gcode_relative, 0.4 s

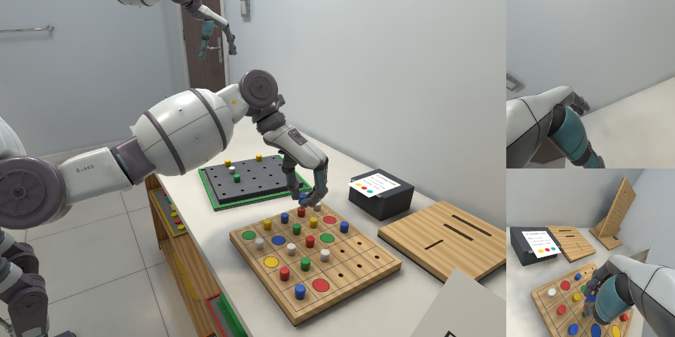R 644 -666 116, 0 1 -100, 25 -97 -1, 9, tips 22 44 152, 34 73 154, 8 74 154. L 879 -3 341, 0 0 -100, -100 0 0, 119, tips 22 14 152, 30 -130 154, 6 -130 154. Camera 174 -1078 512, 55 69 -47, 77 -64 -3

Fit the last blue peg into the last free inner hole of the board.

T1 G91 G1 X3.8 Y-80.8 Z-4.7 A0.1 B0.0 C-2.6 S0.0
T1 M100 (thumb) 0.7 1.1 -0.2
T1 M100 (index) 0.0 -1.1 -0.3
